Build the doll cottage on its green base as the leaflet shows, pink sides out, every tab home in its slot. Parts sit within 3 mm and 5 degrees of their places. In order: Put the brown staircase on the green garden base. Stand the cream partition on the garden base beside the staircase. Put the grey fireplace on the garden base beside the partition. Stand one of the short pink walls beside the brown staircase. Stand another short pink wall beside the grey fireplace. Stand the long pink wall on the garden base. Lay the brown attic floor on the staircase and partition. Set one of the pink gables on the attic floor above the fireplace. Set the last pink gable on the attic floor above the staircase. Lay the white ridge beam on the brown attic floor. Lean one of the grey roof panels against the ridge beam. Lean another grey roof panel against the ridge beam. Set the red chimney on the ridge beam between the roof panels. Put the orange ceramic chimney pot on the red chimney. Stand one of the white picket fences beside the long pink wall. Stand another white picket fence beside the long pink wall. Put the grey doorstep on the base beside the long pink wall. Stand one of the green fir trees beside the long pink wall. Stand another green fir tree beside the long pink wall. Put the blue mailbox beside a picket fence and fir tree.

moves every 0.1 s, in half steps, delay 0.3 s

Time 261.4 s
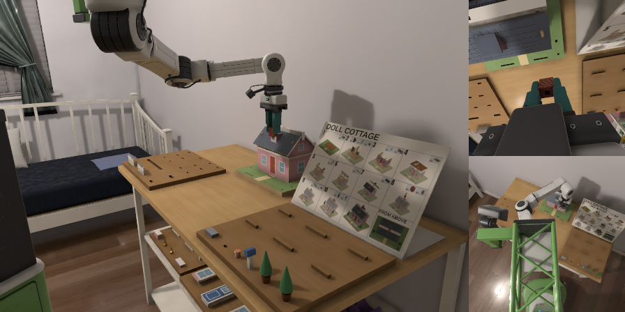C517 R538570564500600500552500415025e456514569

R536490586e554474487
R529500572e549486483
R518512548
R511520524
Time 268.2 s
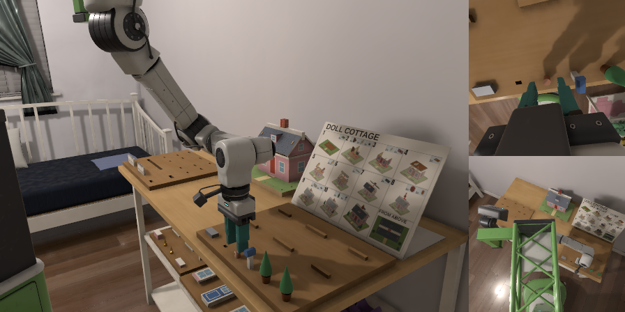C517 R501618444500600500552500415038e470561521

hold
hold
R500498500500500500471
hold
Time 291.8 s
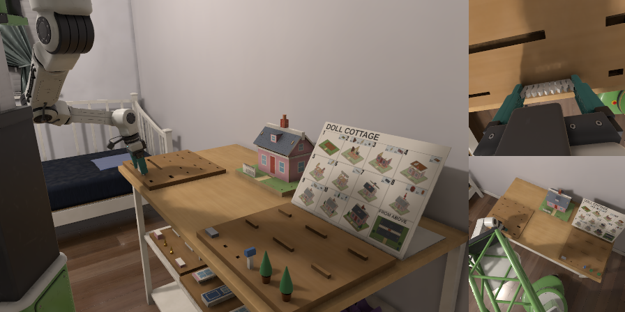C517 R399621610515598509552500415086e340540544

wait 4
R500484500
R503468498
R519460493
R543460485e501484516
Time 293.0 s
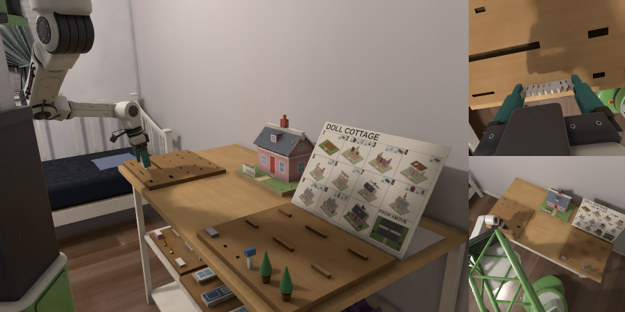C517 R407612608515598509552500415086e340536547

R604494462e553512535
R604496462
R602498463
R602498463
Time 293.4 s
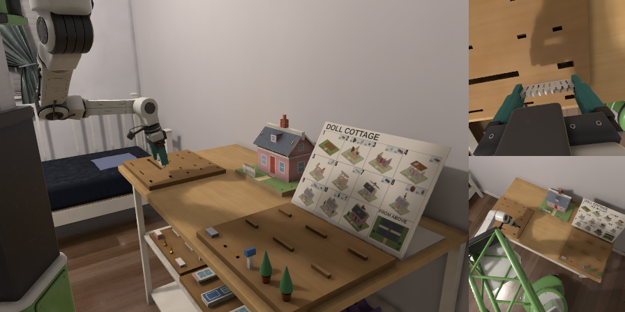C517 R429609600515598509552500415086e350539553

R602500463
R602500466e578508526
R602500463e583504526
R602498463
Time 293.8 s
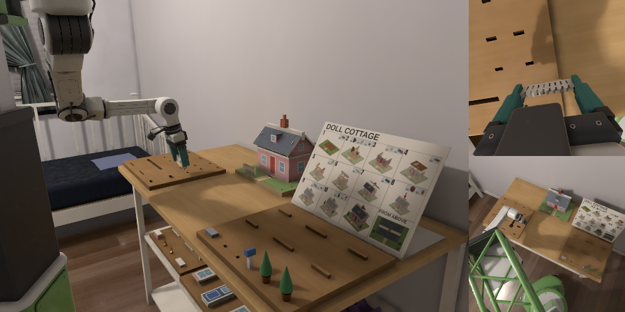C517 R451609592515599509552500414086e365543559

R602498463
R601498465
R602500463
R602500463e595492508
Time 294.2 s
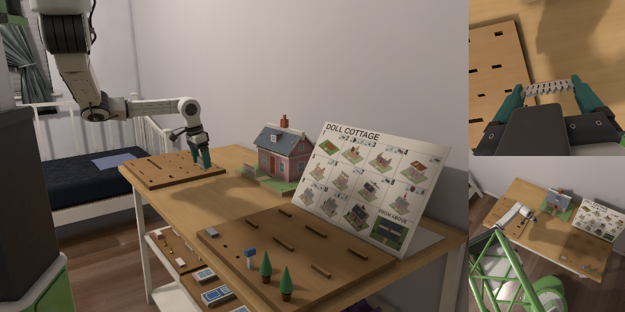C517 R473609584515599509552500415086e383544563

R602498463
R602498466
R602500463
R602502463
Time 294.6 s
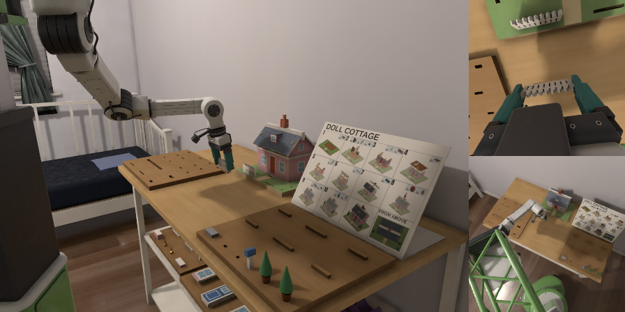C517 R495609577514599509552500415086e404543565

R601506465e600480479
R596512468e597476474
R583518474
R564522478
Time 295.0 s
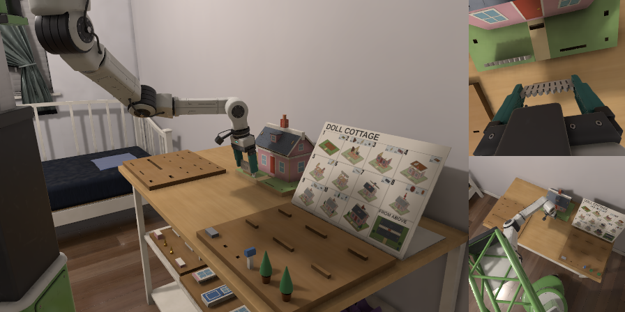C517 R514610570514599509552500415086e421541562

R539524487
R518522495
R504512500
R500504500
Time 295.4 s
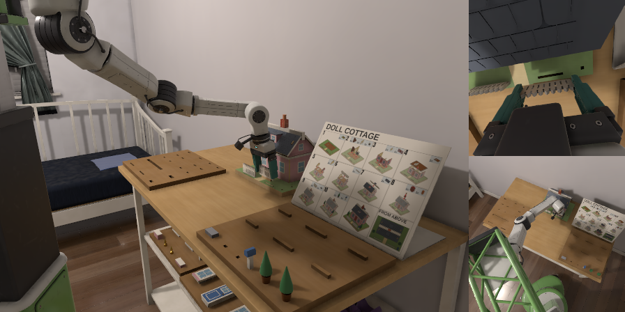C517 R531615564514599509552500414086e442537554

hold
hold
hold
R500502500
R500510500
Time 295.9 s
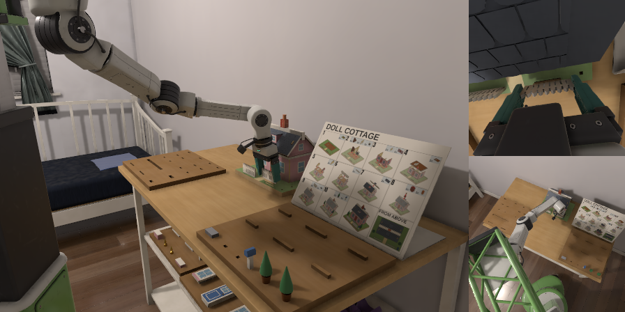C517 R532617564515598509552500414086e443537553

R499516498
R499518498
R500516500
R500510500
hold
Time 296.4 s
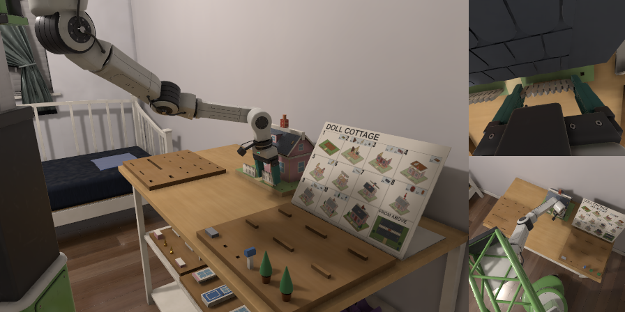C517 R532620563515598509552500414086e444538552

hold
R500502500500500500510
hold
hold
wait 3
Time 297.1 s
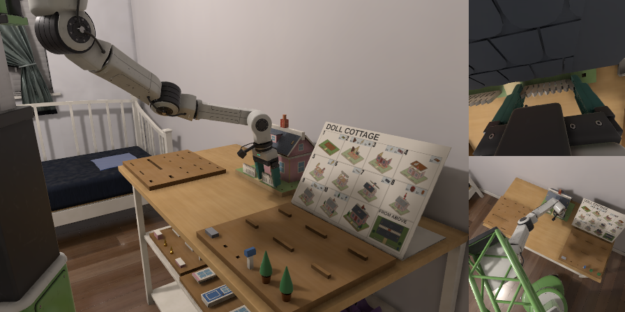C517 R532621563515598509552500414086e444538551

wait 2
R496478498
R492454495
R485432488501500497500
R478426473501500497500e459492536
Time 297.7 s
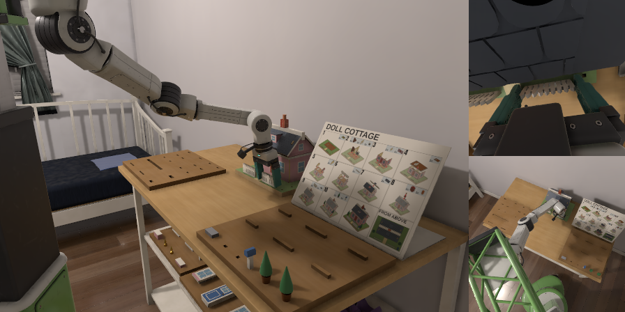C517 R532621563515598509552500414094e443538552

R464442447504500495500
R455464422505500492500
R450484406506500491500
R451494403506500491470
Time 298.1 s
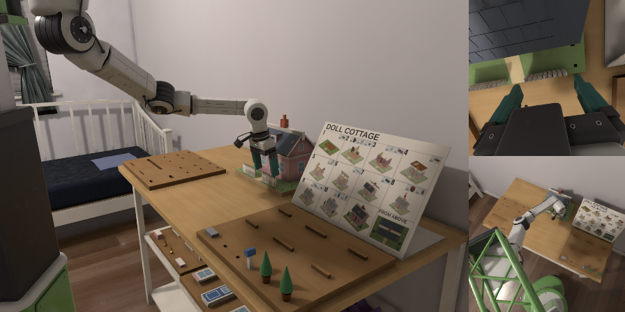C517 R528606559517598510552500415094e434538559

R449502402505500490500e456536487
R451506403507500489500e462534484
R451508403507500489500e469534477
R451508403505498490500e474534474
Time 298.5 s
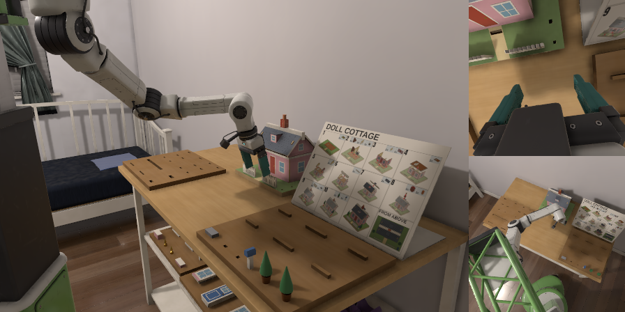C517 R517603540524596515552500414094e423546557

R451508403505498490500e479532471
R451508403508500490500e485532469
R451508403508500490500e490530466
R452508405508500490500e496530464
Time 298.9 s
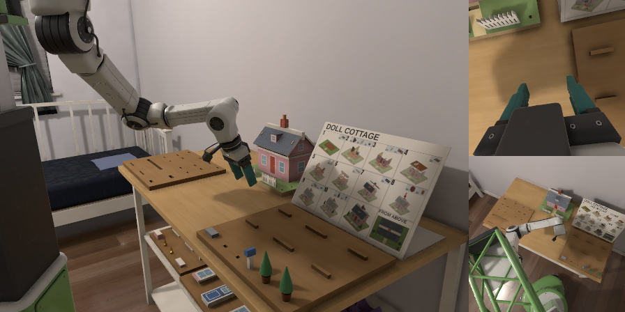C517 R507605519533593519553499415064e417553552

R452508405507500489500e500528462
R452512405507500489500e504530457
R453516407507500489500e508528452
R455520410506500491500
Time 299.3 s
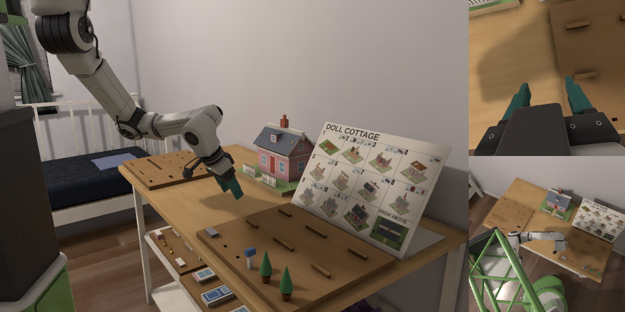C517 R497606501539589524553500415064e415558547

R461524423505500492500
R470528441504500495500
R482528464502500496500
R489524483
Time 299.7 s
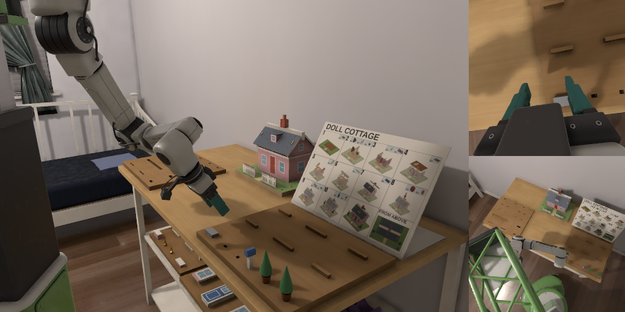C517 R486610479547584529553500415064e416566534

R496514493
R499504498
hold
hold
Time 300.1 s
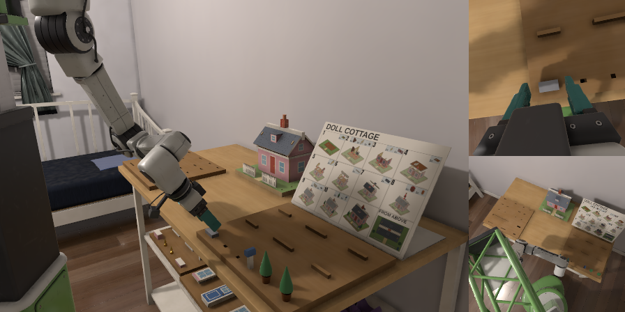C517 R483616473549582530553500415064e416567531

R501510502
R503520501502500499492
R501526502
R499524498
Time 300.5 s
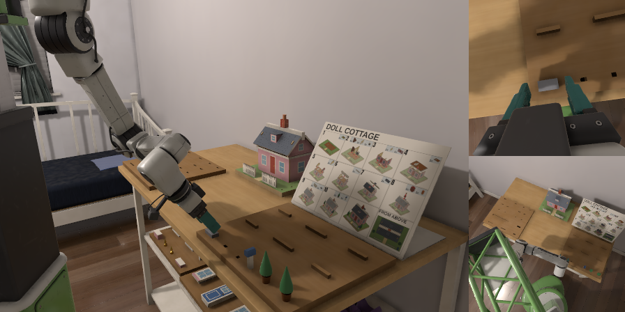C517 R483617473549582530553500415064e416567531

R500514500
hold
R500500500
R500500500498500501460
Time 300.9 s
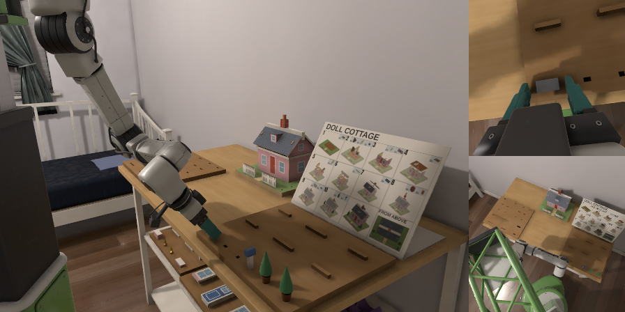C517 R483621473549582530553500415058e416568530

R500500500498500501460
R500498500500500500460
R499498498500500500490
R499500498500500500490
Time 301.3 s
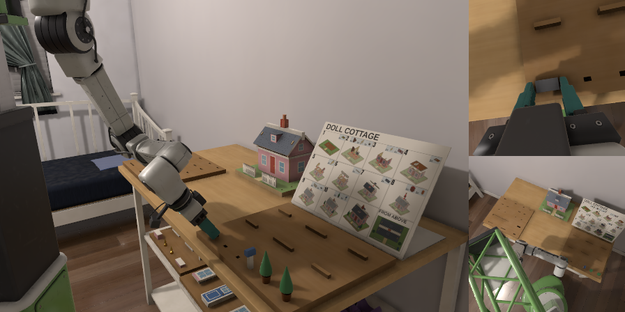C517 R483621473549582530553500415043e416568530

R500500500500500500490
hold
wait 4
R500484500
R502468503
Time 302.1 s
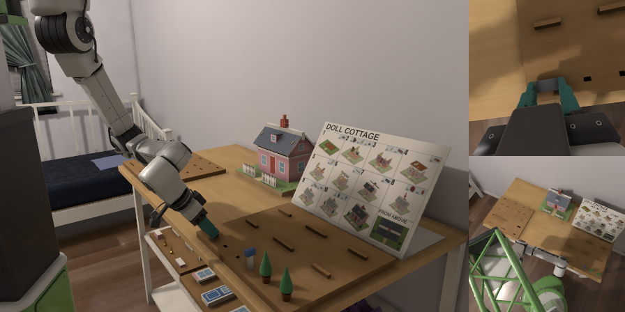C517 R483621473549582530553500415041e416568530

R509458522
R516454544
R525458569e504470554
R534466590
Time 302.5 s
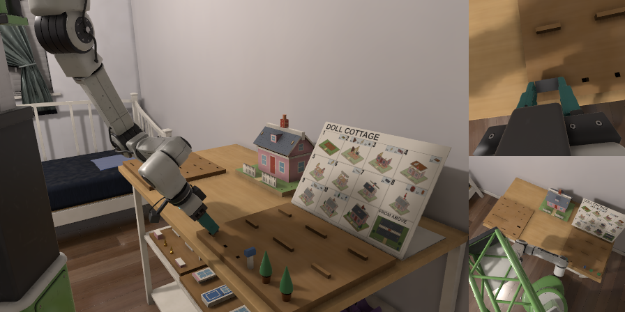C517 R484616475549582530553500415041e416567532

R538474601
R539478603
R539484603e484456560
R539486603
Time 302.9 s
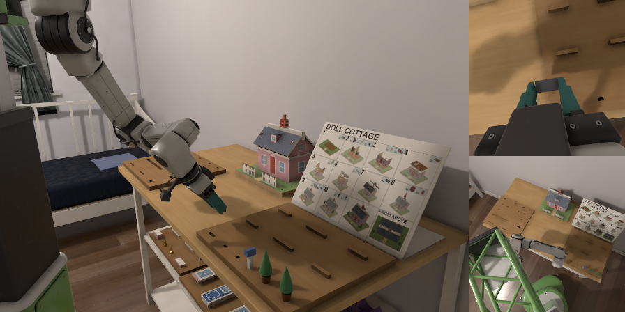C517 R490608492549582530553500415041e415560545

R539488606
R539488606500502500500e484460546
R539488606e489456542
R540488605e491458539
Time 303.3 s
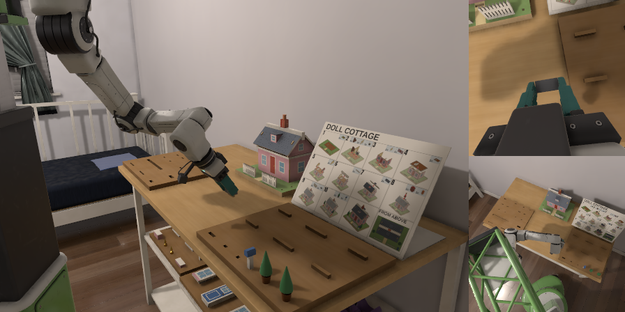C517 R498605512549582530553500415041e412553554

R539488603e494462532
R539488603e498464530
R540488605e503464527
R540492605e508466523
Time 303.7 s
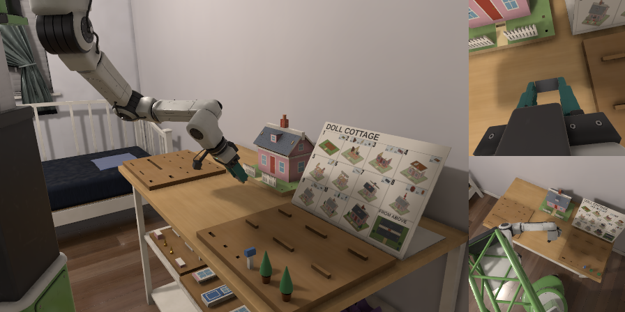C517 R507603537549582530552500415041e409542565

R542498604e513468517
R545504601e522472512
R549516597e534480505
R551528591e543488497
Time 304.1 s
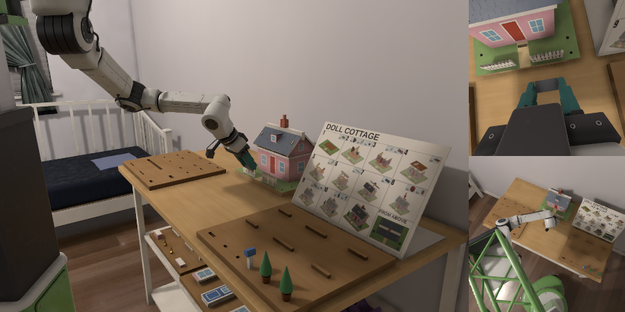C517 R515601557549582530552500415041e410536569

R552544574e552498486
R548554557
R540554536
R527544521
